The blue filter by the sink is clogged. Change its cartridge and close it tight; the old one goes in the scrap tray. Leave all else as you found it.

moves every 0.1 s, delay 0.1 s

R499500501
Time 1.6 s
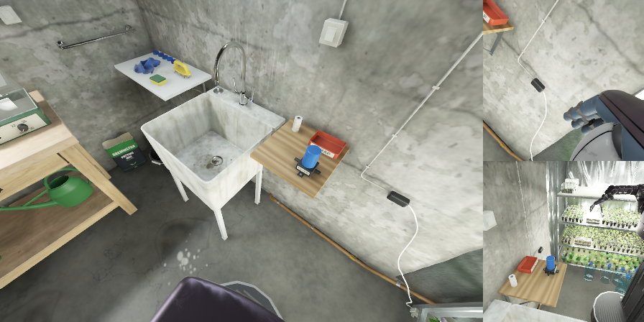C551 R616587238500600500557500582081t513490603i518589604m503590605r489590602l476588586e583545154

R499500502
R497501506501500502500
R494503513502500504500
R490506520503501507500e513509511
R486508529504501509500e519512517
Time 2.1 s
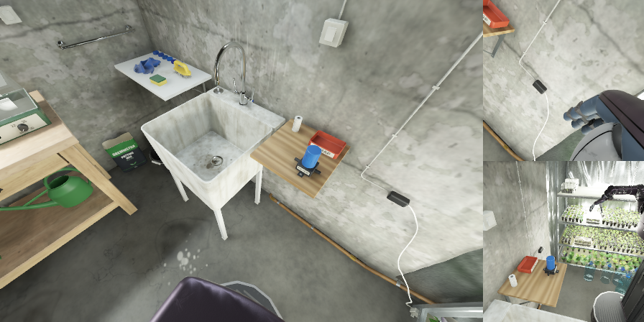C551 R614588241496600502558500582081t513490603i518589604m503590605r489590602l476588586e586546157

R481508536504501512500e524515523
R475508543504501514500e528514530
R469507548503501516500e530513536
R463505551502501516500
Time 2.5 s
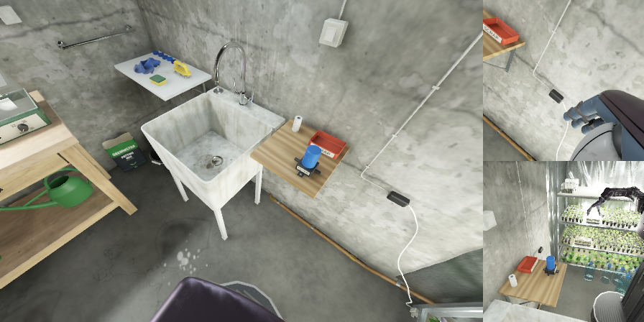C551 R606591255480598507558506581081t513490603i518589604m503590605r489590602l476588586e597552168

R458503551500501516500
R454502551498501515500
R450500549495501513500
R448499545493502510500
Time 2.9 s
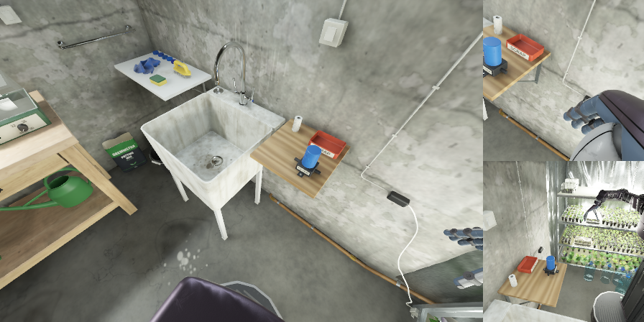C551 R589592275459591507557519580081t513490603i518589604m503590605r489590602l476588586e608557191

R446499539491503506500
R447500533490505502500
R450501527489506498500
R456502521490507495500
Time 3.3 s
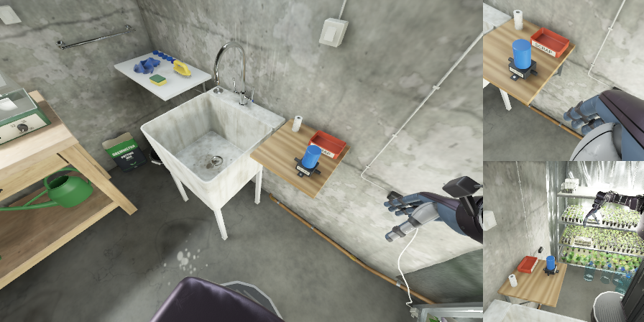C551 R568592290453588497559533573081t513490603i518589604m503590605r489590602l476588586e611557220

R463502516491509491500e478406555
R471503511493510488500e469408550
R480503508494513484500e463426547
R484503506496513483500e462453544
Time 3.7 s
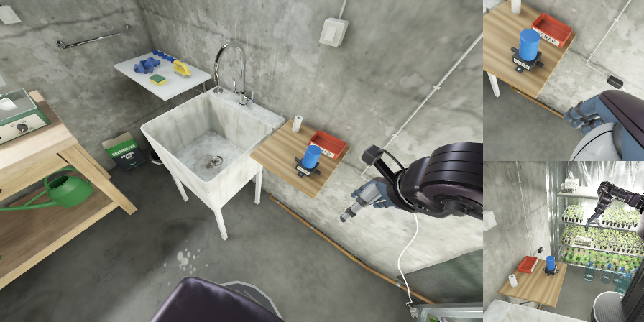C551 R555593295464593492571533562081t513490603i518589604m503590605r489590602l476588586e601528242

R490502505499511484500e463465536
R495501504502510484500e464469529
R498500503503509485500e466475524
R500498502503508487500e470480518
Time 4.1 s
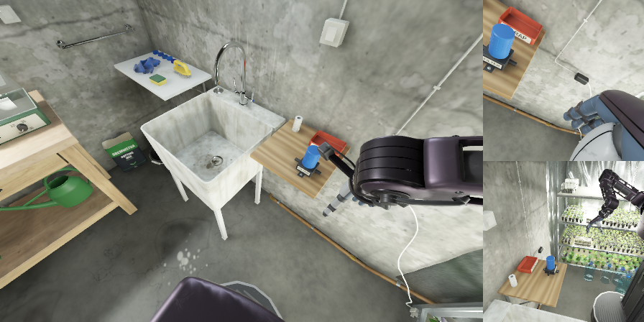C551 R553594297485599495586515549081t513490603i518589604m503590605r489590602l476588586e587515254

R501498502503506489500e475484514
R501498502502505492500
R500499501502503495500e487493507
hold
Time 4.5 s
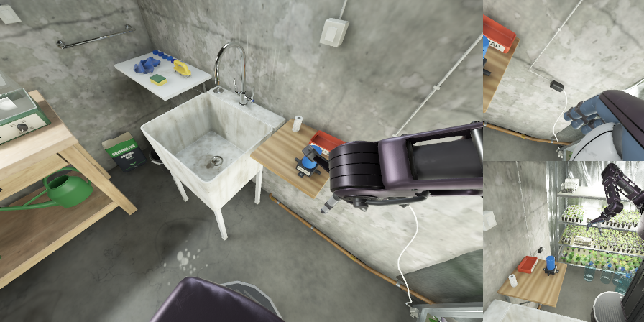C551 R554594298498600499591502542081t513490603i518589604m503590605r489590602l476588586e579511259

R499499500500500499500
hold
hold
R499500500
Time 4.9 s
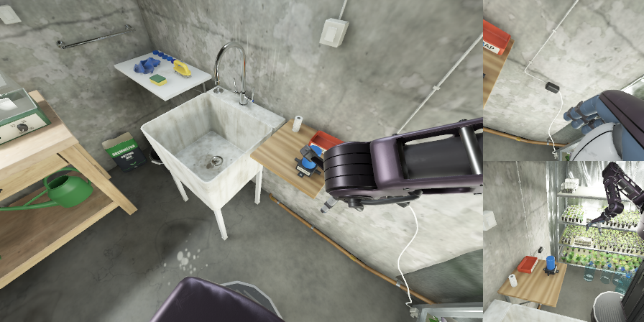C551 R554594298500600500591500542081t513490603i518589604m503590605r489590602l476588586e578510259

hold
hold
R498500500
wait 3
B501500501
B507500503
B518501508
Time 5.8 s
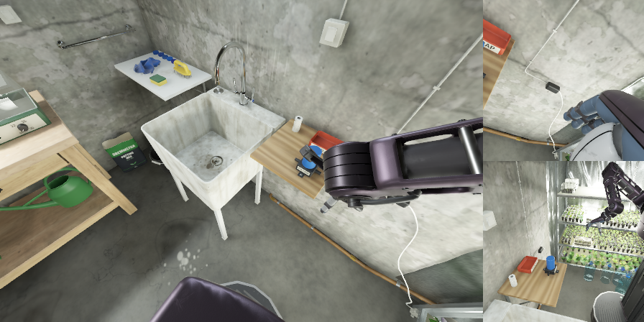C551 R554594299500600500591500542081t513490603i518589604m503590605r489590602l476588586e579510260

B530502513
B541503519
B549503523
B557504526
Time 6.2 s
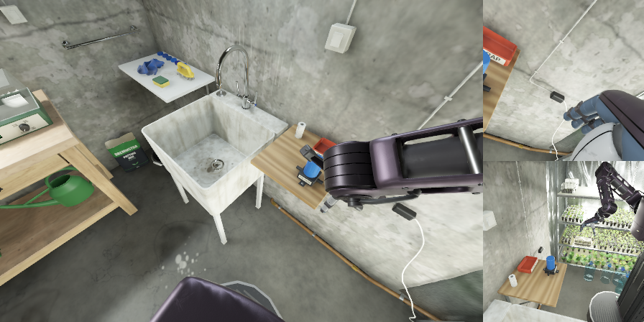C551 R554594299500600500591500542081t513490603i518589604m503590605r489590602l476588586e579510260

B561504527
B564505529
B564505529
B562505528
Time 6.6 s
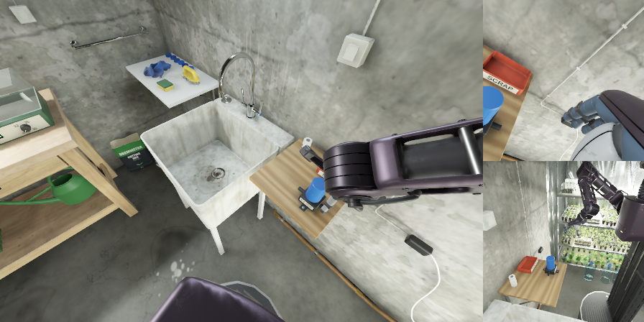C551 R554594298499600500591501542081t513490603i518589604m503590605r489590602l476588586e578510259

B558504527
B552504524
B543503520
B533502515
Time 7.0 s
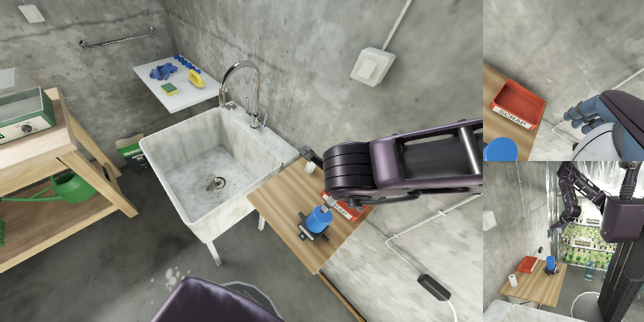C551 R554594298499600499591501542081t513490603i518589604m503590605r489590602l476588586e577510258

B522501510
B511500505
hold
hold
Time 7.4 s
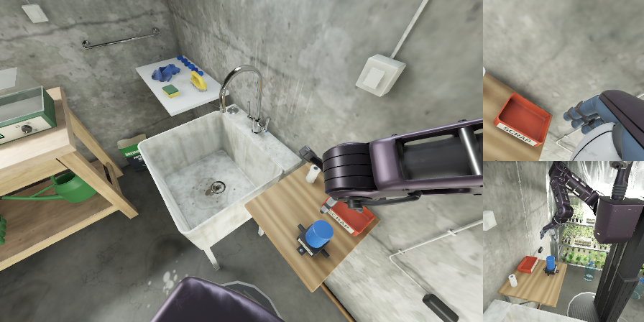C551 R554594298500600500591501542081t513490603i518589604m503590605r489590602l476588586e578510258

hold
hold
hold
hold
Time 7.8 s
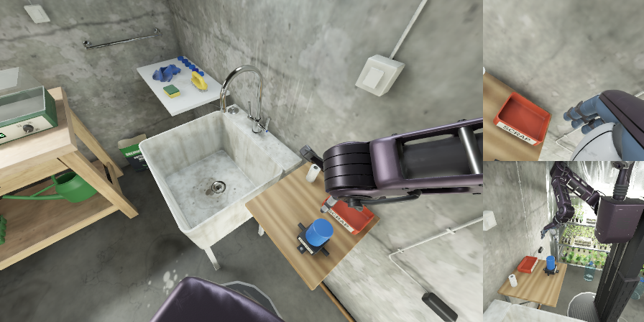C551 R554594298500600500591501542081t513490603i518589604m503590605r489590602l476588586e578510259

hold
hold
R498501500
R499506500e500506500
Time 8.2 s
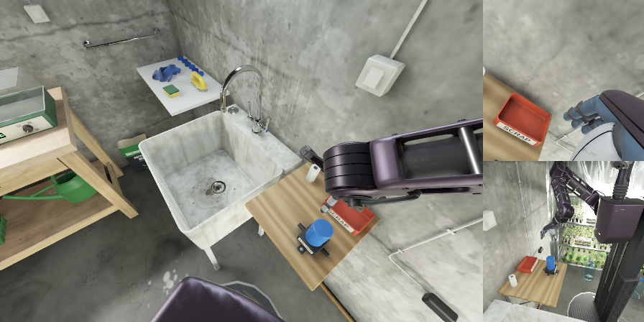C551 R554594298500600500591501542081t513490603i518589604m503590605r489590602l476588586e578510259

R499514500e500515500
R499522500e500522500
R499528500e500526502
R499529500e500527503
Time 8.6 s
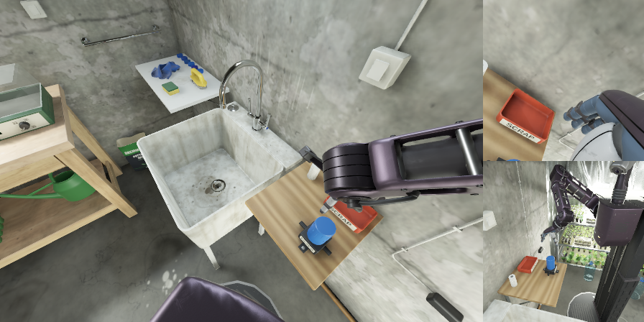C551 R554595298500600500591501542081t513490603i518589604m503590605r489590602l476588586e578511260

R499526500e500525502
R499522500e500523500
R498521500e500522499
R498520500e500522498
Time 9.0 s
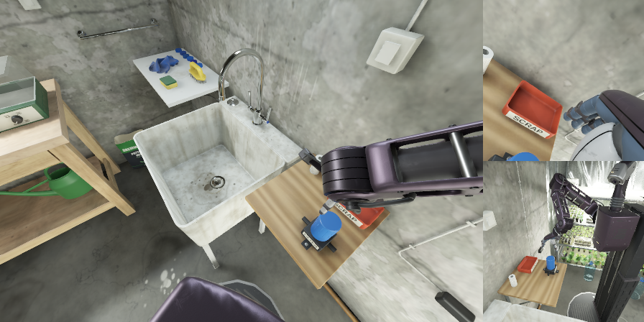C551 R554596298500600500591501542081t513490603i518589604m503590605r489590602l476588586e578511260

R499516500e500519496
R499509500e500511496
hold
hold
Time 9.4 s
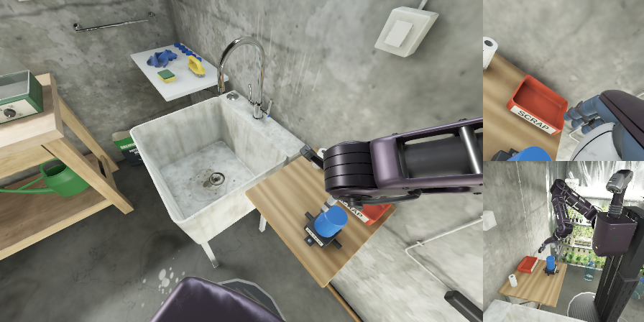C551 R554593298500600500591501542081t513490603i518589604m503590605r489590602l476588586e578510259

hold
hold
R501512498500510500500e488499511
R502524497500521499500e474499522
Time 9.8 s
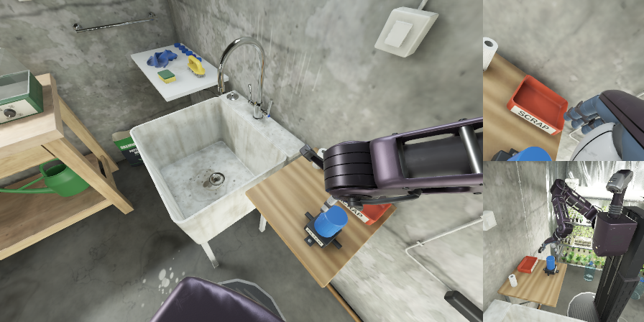C551 R554595298499600500593501538081t513490603i518589604m503590605r489590602l476588586e577510260

R503534497500535499500e469508531
R502537498500544499500e475522533
R502534498500552500500e491534529
R501529499500554500500e500539523
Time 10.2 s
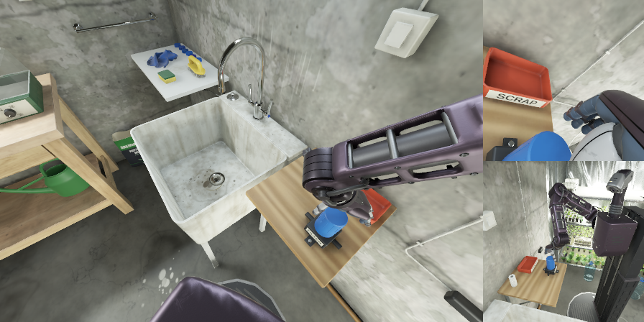C551 R556609297500600500598500483081t513490603i518589604m503590605r489590602l476588586e568517272

R501524499500556500500e503534516
R500520499500557500500e501527512
R499512499500558500500e503518506
R498505499500559500500e508513501
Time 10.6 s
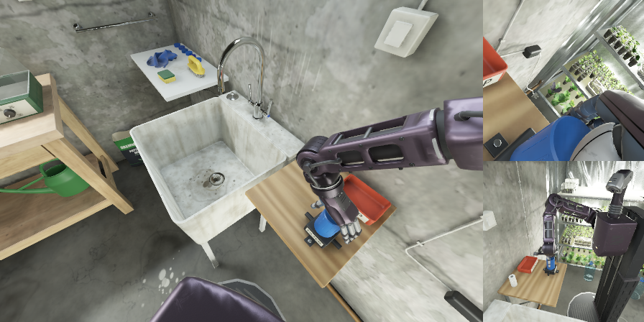C551 R556617297500600500557500418081t513490603i518589604m503590605r489590602l476588586e569528277

R499501500500559500500e516511495
R499499500500559500500
R499500499500559500500
R499500499500559500500e537513477
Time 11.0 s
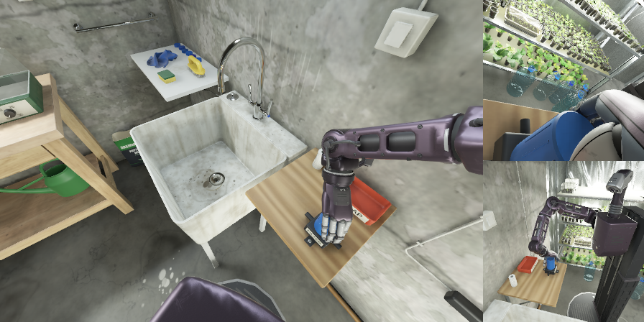C551 R556617297501600500479500402081t513490603i518589604m503590605r489590602l476588586e577532274

R499500499500559500500e544517469
R500499499500559501500e543514464
R500499499500559500500e542513457
R499499499500557500500e538512455
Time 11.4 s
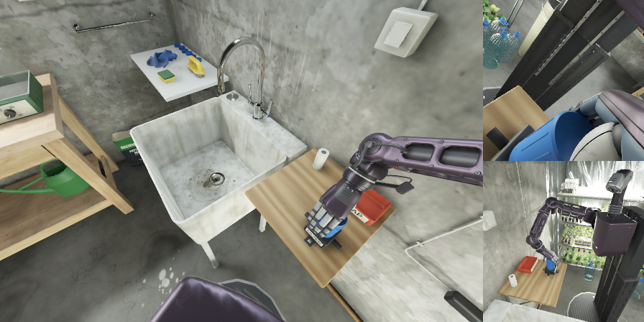C551 R556617297500600500414500448081t513490603i518589604m503590605r489590602l476588586e593538260

R498499499500548500500e529510461
R498499500500538500500
R498499500500522500500
hold
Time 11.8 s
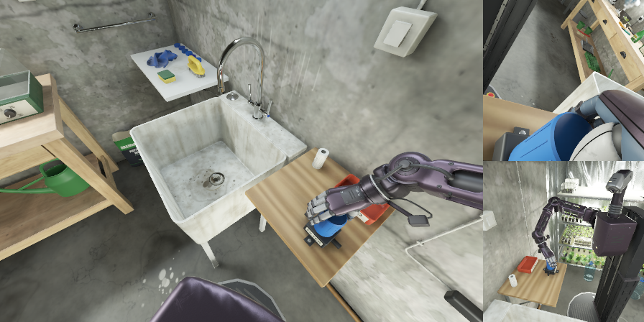C551 R556617297500600500400500499081t513490603i518589604m503590605r489590602l476588586e601539249

R498500500
R498500500500500500500
hold
hold
R500500498
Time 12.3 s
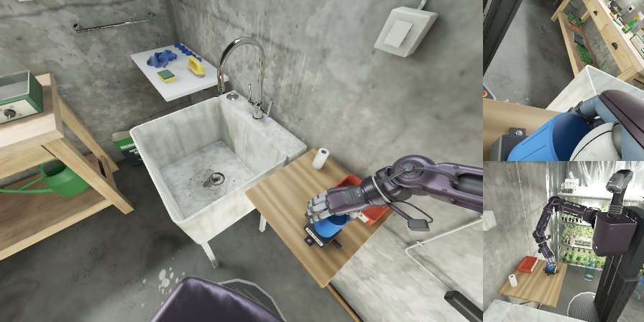C551 R556617297500600500400500501081t513490603i518589604m503590605r489590602l476588586e601539248

R501500497t500505501i500495501m500494500r500494500l500496502
Rt500512501i500488501m500488500r500488500l500491504
Rt500513501i500487501m500488500r500488500
Rt500512500i500489500m500488500r500488500l500494503
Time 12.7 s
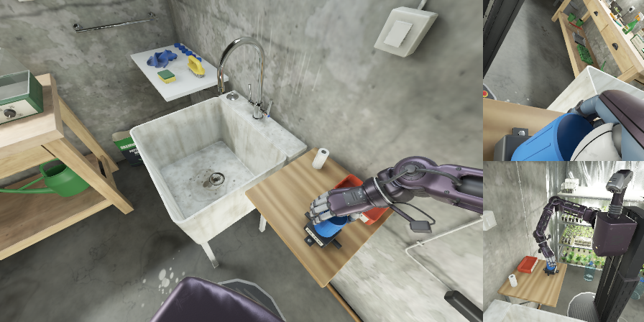C551 R556617296500600500400500501066t513500605i518578606m503579605r490579602l476580589e601539248

Rt500511500i500489500m500488500r500488500l501488502
Rt500512500i500489500m500488500r500488500l501490502
Rt500503500i500499500m500501500r500497500l500495501
Rt501518498i500492500m500498499
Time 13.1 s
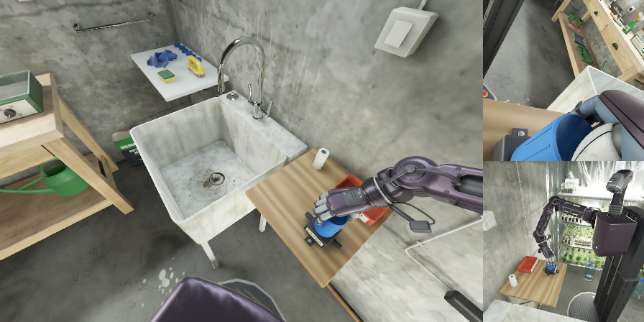C551 R556617296500600500400500501050t513508605i518571606m503571606r490566602l477570592e602539248

Rt503534491i499484498m500493498l500501500
Rt504540487i499478496m500489497
R498499499500499500500t503538488i499477496
R497499499500494500500t504540485i499472494m501484497r500496500l500495500
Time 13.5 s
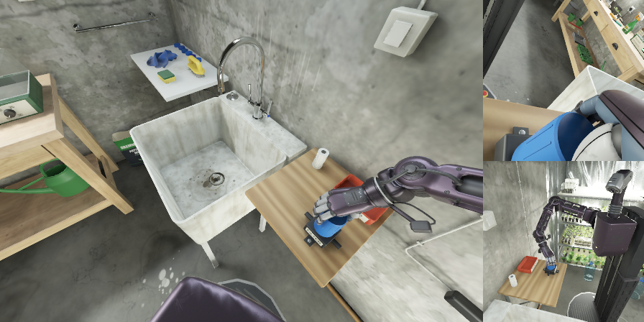C551 R556617296500600500400500500047t513512605i517572605m503572605r490569602l477571592e601539247

R497499500500488500500
R498499500500481500500r500496500
R498499499500476500500
R498499499500466500500t498540485
